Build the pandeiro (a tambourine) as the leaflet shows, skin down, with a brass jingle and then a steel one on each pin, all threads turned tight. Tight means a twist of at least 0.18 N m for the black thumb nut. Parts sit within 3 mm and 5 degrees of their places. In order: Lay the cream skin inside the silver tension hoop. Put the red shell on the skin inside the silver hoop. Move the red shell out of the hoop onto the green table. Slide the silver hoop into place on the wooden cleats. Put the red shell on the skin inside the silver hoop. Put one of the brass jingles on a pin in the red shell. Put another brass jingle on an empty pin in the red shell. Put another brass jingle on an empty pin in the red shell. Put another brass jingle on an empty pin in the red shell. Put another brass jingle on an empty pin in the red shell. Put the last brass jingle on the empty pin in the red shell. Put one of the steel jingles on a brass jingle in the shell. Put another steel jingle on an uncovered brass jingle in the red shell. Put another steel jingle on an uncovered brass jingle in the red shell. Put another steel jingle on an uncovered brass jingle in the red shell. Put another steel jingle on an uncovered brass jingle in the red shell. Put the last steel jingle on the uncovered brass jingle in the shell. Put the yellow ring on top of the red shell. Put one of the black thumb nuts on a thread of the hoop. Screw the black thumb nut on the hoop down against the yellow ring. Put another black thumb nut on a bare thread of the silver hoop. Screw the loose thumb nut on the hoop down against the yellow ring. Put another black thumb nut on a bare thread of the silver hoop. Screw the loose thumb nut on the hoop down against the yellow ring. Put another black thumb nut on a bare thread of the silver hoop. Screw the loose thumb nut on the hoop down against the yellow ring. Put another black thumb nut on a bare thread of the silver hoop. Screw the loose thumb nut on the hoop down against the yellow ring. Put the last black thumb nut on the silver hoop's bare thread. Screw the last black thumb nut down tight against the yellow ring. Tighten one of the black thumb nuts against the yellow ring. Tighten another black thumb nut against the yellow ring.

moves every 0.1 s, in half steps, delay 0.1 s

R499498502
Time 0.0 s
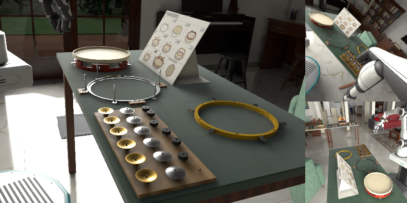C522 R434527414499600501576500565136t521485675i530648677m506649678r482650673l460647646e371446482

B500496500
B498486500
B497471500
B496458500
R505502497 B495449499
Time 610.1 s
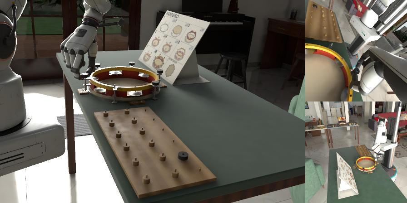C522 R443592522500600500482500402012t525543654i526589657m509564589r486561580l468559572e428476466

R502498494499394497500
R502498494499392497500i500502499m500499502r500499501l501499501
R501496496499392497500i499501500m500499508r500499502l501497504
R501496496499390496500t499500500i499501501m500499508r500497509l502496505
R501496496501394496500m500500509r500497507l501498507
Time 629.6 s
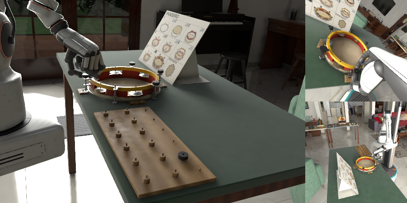C522 R445592521500600501596500472007t524545654i526585656m509562593r486557583l470558575e416460450

R498498499497600501500
R497498501499600502500m500502498r500502499l500501499
R497500501499600502500
R499498502499600502500
R499498502499602502500r499502499
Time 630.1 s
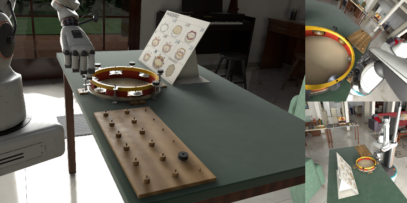C522 R444592521501600500532499405008t524545654i526585656m509564589r486560580l469560572e423474465

R499498502501600503500
R502498501501600503500
R502498501501596503500
R502498501501562503500
R502498501503524503500
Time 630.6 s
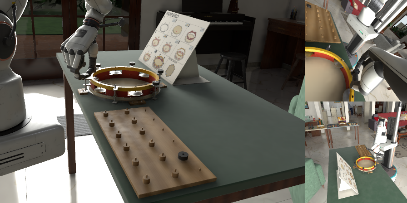C522 R444592522501600498445499416008t524546654i526585656m509564589r485561580l469560572e436478466

R501498498
hold
Rt501507498i500493497
R501498498500496500500t500502499i500497499
R501498498500490500500t500499500i501500500
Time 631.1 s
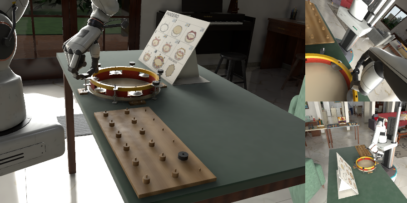C522 R444592522500600499442499419008t524545654i525585656m509564589r485561580l469560572e436477465

R501498498500478500500t500499500i501501500
R501498498500462500500t500498500i500502500
R499500496501434498500t500497500
R500500494501408498500t500496500i500502499
R499498496501396498500t500498500i500502499
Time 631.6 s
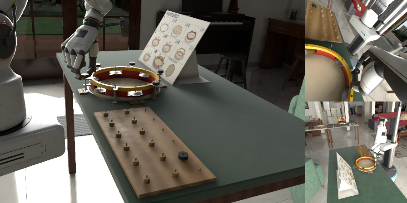C522 R444592522500600500479500402013t524542654i525589657m509564589r485561580l469560572e429476466

R499496496499392497500m500500501r500500501l500500501
R499496496499394497500i499502500m500499507r501500504l499500504
R501498496499392497500m500499508r501498505l500497507
R501498496501392498500m500500508r501497509l501496508
R501496496501394498500t500501501m499500508r500499506l502497506
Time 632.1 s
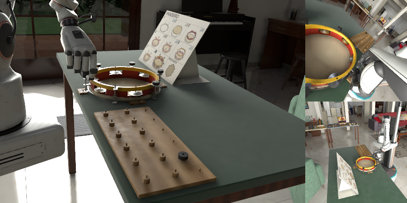C522 R444592522499600499573500432015t524541654i525591656m509563596r486560584l468558577e417464455

R501496496501394496500m499499507r499501505l501500502
R503496497503396497500m500500503r499500503l501500502
R503496499503392499500m500500502l501500502
R503496497502394501500m500499502r500499502
R501498498502396501500m500499502r500499502l501500502
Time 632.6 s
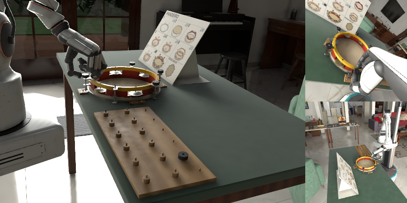C522 R445592522500600499596500528015t524541655i525592656m509563603r486558591l470556583e418451435

R501498498503402499500t500500499m500499502
R500498494502434501500m500500501
Rt500501499
hold
R501498498502500501500
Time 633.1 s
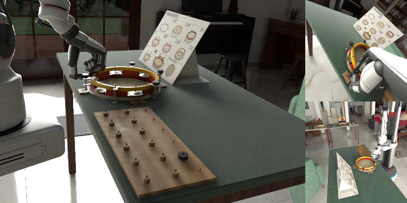C522 R445592522500600499564501577014t524541654i525592656m509562605r486558593l470556585e421448427

Rr500500501
hold
Rt500501500i500499500
Rt500504500i500496500
hold
Rt500504500i500495500
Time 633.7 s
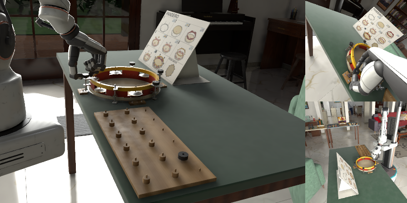C522 R445592522500600499564500577011t524544654i525590656m509562605r486558594l470556585e422448427

Rt500498500i501495500
hold
Rt500501499i500498499r500500499
Rt500506498i500496497m500500496r500500496l500500496
R499500497500504500500l501500496
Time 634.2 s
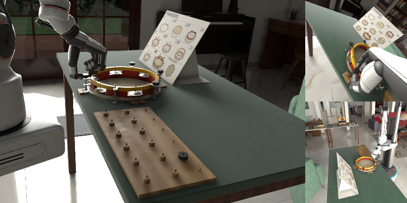C522 R445592522500600499564500577010t524543654i525587657m509562605r486558593l470556585e422448427

R501498498500534500500t501504499i501496499m500500495r500500496
R501498498500574500500m500500495r500500496l501501496
R499498497500596500500t501505499r500500496
R497498497498600499500t501506498i501496498m500500496r500501496l500501497
R497500497498602499500t501507498i501495498m500500496r500501496l500501497
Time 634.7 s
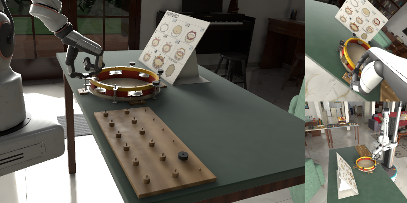C522 R445592521500600501595500531009t524544654i526585656m509562597r486557587l470557578e417452437

R496500499498600499500t501508497i501494497m500500496r500501496l500501497
R496498499497600501500t501509497i500493497m500500496r500501496l500501497
R498500499497602501500m500501496r500501497l500501497
R498500499497602501500t501510497i501491497r499501497
R497498501497600501500m500502498r499502498l500501498
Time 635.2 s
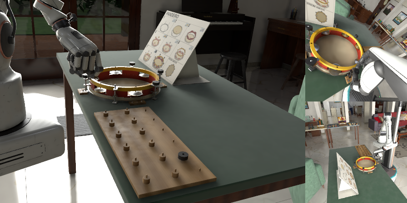C522 R444592521501600500580499440008t524545654i525585656m509562591r486559581l469559573e417465456

R499500502499600502500
R500500500499602502500
R500500500501602503500
R500500500501600503500
R502500501501598503500
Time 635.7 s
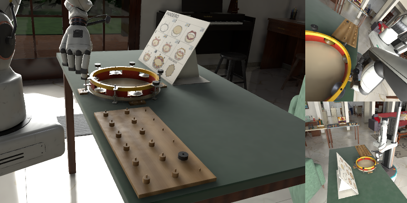C522 R444592522502600500496500400008t524546655i525586657m509564590r486560580l469560572e429477466

R502500501501598503500
R502498501501566503500
hold
R501498498503504503500
hold
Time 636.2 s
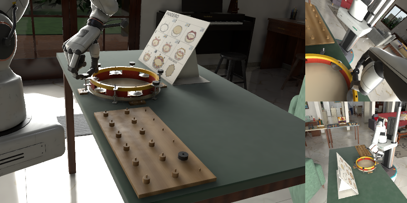C522 R444592522501600499442499419008t524546655i525586657m509564590r486560580l469560572e436477465

hold
R501500498500496500500t502508497i502493496m500500499
R501500498500490500500t501503499i501497499m500500499
R501500498500476500500t500499500i500500501m500500501
R501498496500458500500i499501500m500500501
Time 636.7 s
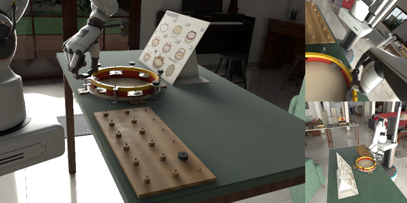C522 R444592522500600499447499415008t525546655i525587657m509564589r486560580l469560572e435477466

R499500496501430498500t499498500i499501500
R499500496501406498500t500497500i500502499
R497498495501394498500t500495500i500503499
R500496494499392497500i500503499
R502496494499394497500t500499500i500503500m500499502r500499502l500499502
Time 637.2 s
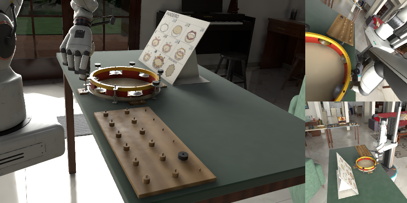C522 R444592522499600500522501402015t524541655i525590657m509564590r486560580l469560572e423472463

R501496496499392497500t500501500m500499507r501496504
R501496496501394498500m500499508r500498508l501497507
R501496496501392498500m500500509r500499506l502496506
R501496496501392498500m500499508r500500504l501498507
R503496499501394496500i500499500m500499506r500500503l501499505
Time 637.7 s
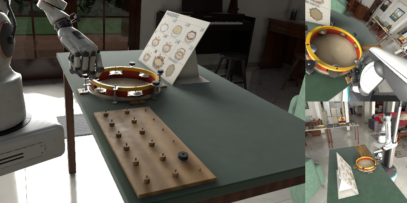C522 R445592521499600499595501469015t524541655i525592657m509563600r486557587l470555579e416458447

R502498501503392499500r500500503l500501504
R503498499503394499500r500500503l501500502
R501498498503396499500t500501500r500500503
R499498497502402501500
R499498496502436501500
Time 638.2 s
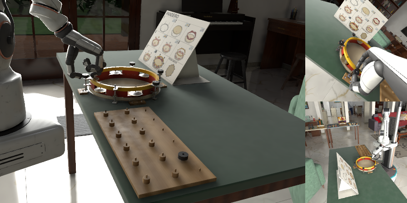C522 R445592522501600499577500564014t524541655i525591657m509562604r486557592l470555584e421448429

R500498494502478501500
R499496497
Rm500500501r500500501
Rt500502500i500497500l500500501
Rt500505500i500495500
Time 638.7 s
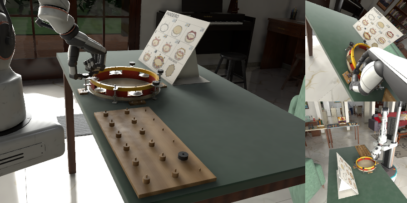C522 R445592522500600499564500577013t524542655i525591657m509562605r486557593l470555584e421448427

Ri500495500
Rt500499500i501495500
Rt500500499i500498499
Rt501504498i501495497m500500498r500500498l500500498
Rt501509497i501493496m500500495r500500496l501500496
Rt501509497i502492496r500500496l501501496
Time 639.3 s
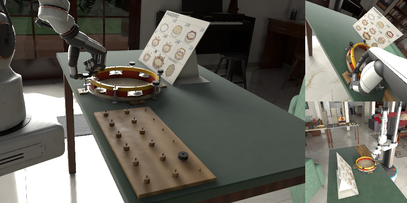C522 R445592522500600499564500577008t525544654i525587656m509562603r486557592l470555583e421448427

R501498498502504501500t501509497i502491497m500500495r500500496l501501496
R500498500502538501500m500500496r500500496l501501496
R501496498500578500500m500500496r500500496
R499496497500596500500m500500496r500501496l500501497
R497498497498602499500t501510496m500500496r500501496l500501497
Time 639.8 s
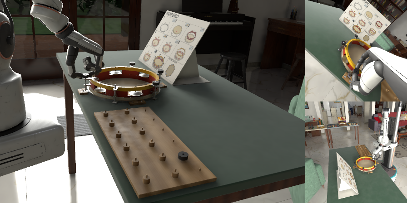C522 R445592521500600501592500538008t524544655i526585657m509562596r486557585l470557577e418450434

R496498499497600501500m500500496r499501496l500501497
R496498499497600501500m500501496r499501496l500501497
R496498499497602501500
R496498499497600501500
R497498501499600502500m500502498r500502499l500501499
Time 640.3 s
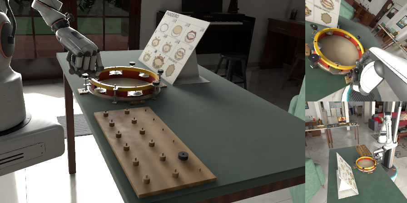C522 R444592521501600500584499446008t524544655i526585657m509563590r486558580l469559573e416463453

R497498501499602502500
R497498501499602502500
R499498502499602502500
R499498502501600504500
R501498503501600504500
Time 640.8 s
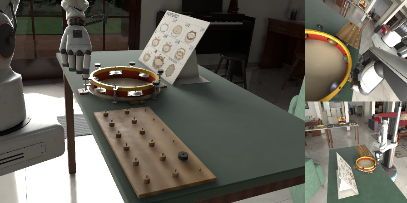C522 R444592522502600499504499400009t524545655i526586657m509564589r486560580l469559572e426476466

R501498503501600503500
R502498501501596503500
R502496501501562503500
R501496498503522503500
hold
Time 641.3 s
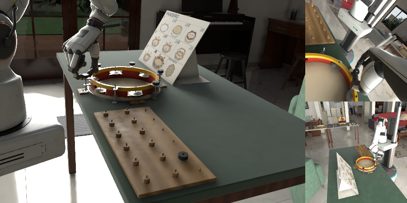C522 R443592522501600499442499419009t524545654i526586657m509564589r486560580l469559572e436477465

R501498498
Rt501507497i500493496r500501499
R501498498500496500500t500503499i500497499
R501498498500490500500t500499500i501500500r500499500
R501498498500478500500t500498500i501501500r500499500
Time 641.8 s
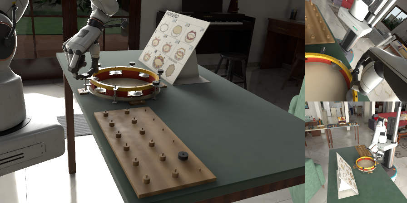C522 R444592522500600499445499417010t525545655i525587657m509564589r486560579l469559572e436477465

R499498496500462500500t500498500i500501500
R499498496500434500500t500497500i500502500
R499498496501408498500t500496500i500504500
R497498495501396498500t500498500
R499498496499394497500i499503499m500499502r500500502l500499501
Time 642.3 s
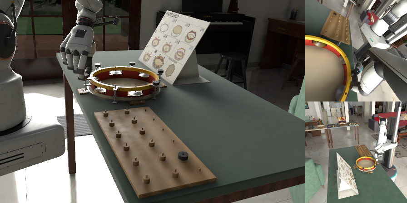C522 R444592522499600500510500401016t524540655i526591657m509564589r486560580l469559572e426475465

R502496494499392497500t500501500m500499507r500497504l501498505
R501496496501392498500i499500499m500497510r500498508l500498504
R501496496501394496500m500498511l501498507
R501498496501394496500m500500508r500500504
R501498496501394498500m500500506r500500503l500500504
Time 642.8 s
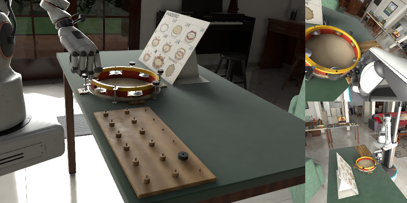C522 R445592521500600500590500457014t524541655i525592656m509562602r486557588l469556580e416461451

R503496497501394498500r500500503l500500502
R503496499503392499500l500500502
R503496499503394499500r500500503l501500502
R501498498503396499500r500500503l501500502
R501498498502400501500
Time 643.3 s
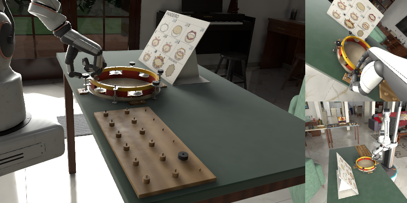C522 R445592522501600499584500555014t525541655i525592656m509561605r486557592l470556583e419449432

R499498496502434501500l500499501
R498498493502476501500l500499501
Rt500501500
R501498498
Rt500501500i500499500m500500501
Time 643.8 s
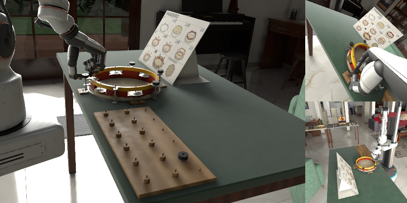C522 R445592522501600499564500577014t525542655i525592656m509561605r486557593l469555585e421448427

Rt500504500i500496500
Rt500504500
Rt500504500i501495500
Rt500498500i501495500
Rt500500499i500499499
Rt500504498i500497498m500501497r499500498l501500498
Rt500507497i500496497m500499495r500500496l501501496
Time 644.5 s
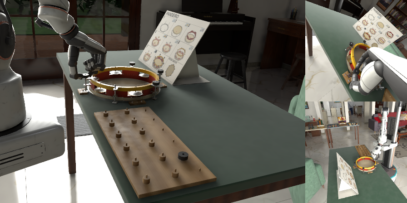C522 R445592522501600499564500577010t525543655i525588656m509561605r486557593l469555585e421448427

R501498498502502501500t500504499i500497499m500500495r500500496
R503498499502534501500t501505499i501496499m500500495r500500496l501501496
R503496499500576500500m500500495r500500496l501501497
R499498497500596500500t501507498i501496499m500500496r500501496l501501497
R497500497497602501500t501509496i500496498m500500496r500501496l500501497
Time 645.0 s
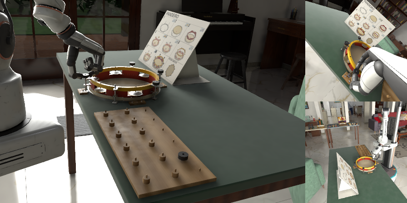C522 R445591522500600500587500549009t524543655i526586656m509561597r486557587l470557579e418450434

R496500499497602501500i500495498m500500496r500501496l500501497
R496500499497600501500t502510496i501494497m500500496r499501496l500501497
R496498499497598501500m500501496r499501496l500501497
R498498499497600501500r499501497l500501497
R497500501497600501500t502510496i501492497m500502498r500502498l500501498
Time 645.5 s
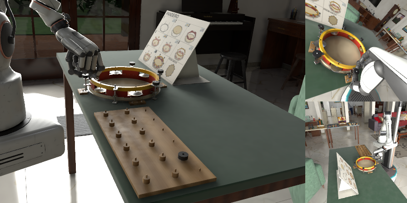C522 R444592521501600501590500456009t524544655i525586656m509562591r486559581l469559574e416462453

R497500501499600502500
R499498502499600502500
R499498502499600502500
R499500502501602504500
R499498502501600504500
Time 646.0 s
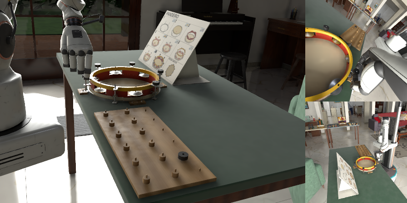C522 R444592522502600499515499401009t524545654i525586656m509564589r486560580l469560572e426475466

R501498503501600503500
R502498501501598503500
R502498501501566503500
R503498499503526503500
hold
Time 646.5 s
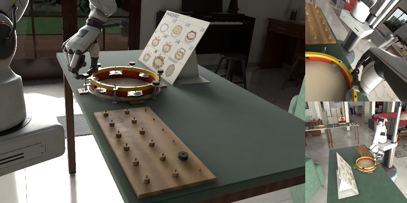C522 R444592522501600498442499418009t523545654i525586656m509564589r486560580l469560572e436477465

R501498498
Rt503508497i501494497r499501499
R501498498500496500500t501503499i500497499r500501500
R501498498500492500500t500499500i500500501r500499500
R501498498500480500500i500501500r500499500
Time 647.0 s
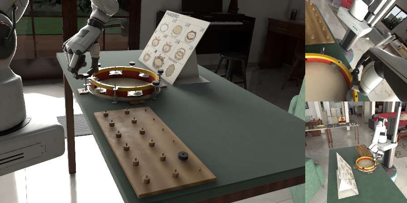C522 R444592522500600499443499418009t524545654i525587656m509564589r486561580l469560572e436477465

R501498498502464501500t500498500i500501500
R499500496500436500500t500498500i500502499
R500498494501410498500t500497500
R497498495501396498500t500499500
R499498496499394497500i500502500m500499507r500497504l501498505
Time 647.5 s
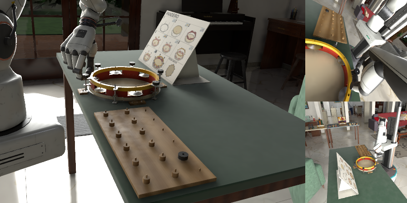C522 R444592522500600501497501400014t523541654i525590656m509564589r486560580l469560572e426475465

R501498496499392497500t501500500m500497510r500498509l500498504
R501496496499392497500m500498511r500499507l501497508
R501496496501392498500m499500508r500500504l500499505
R501496496501392496500m499501506r500500503l500501504
R501496496501392496500r500500503l500500502
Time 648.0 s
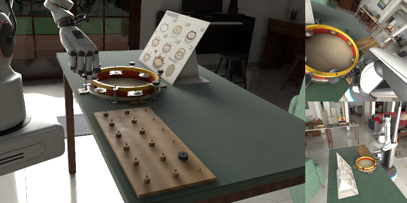C522 R445592522499600500584501446014t524541654i525592656m509561602r486557588l469557580e416461452

R501496496501392498500m500500502r500500503l501500502
R503496499503396499500r500500503
R503498499503394499500r500500503l501499502
R501498498503394499500
R501498498502398501500
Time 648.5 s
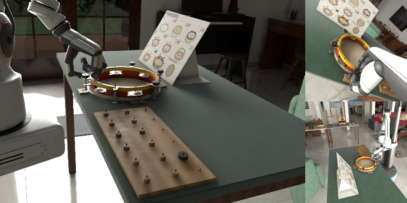C522 R445592522500600499590500544015t525540655i525592656m509561605r486557593l470556583e419450432

R499498496502430501500t499502500
R498498493502470501500
Rt500501500
Rl500500501
hold
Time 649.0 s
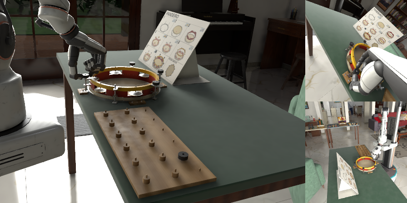C522 R445592522500600499564500577013t524542655i525592656m509561605r486557593l470556584e421448427

Rt500504500i500496501
hold
Rt500504500i500495500
Rt500498500i500494500
hold
Rt501504498i501495498m500500499r500500499l501500499
